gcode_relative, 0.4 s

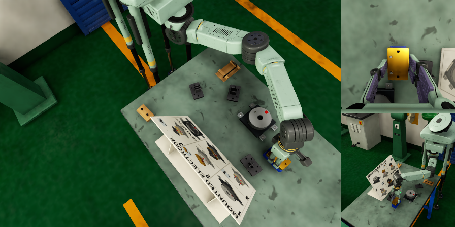R 912 -114 68, 19 -1 -98, -7 -100 0, 50. Base. Camera 808 -444 949, -34 15 -93, 65 75 -12

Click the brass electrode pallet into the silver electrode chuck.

G91 G1 X-0.9 Y-0.6 Z38.6 A0.1 B-0.2 C0.0 S38.5
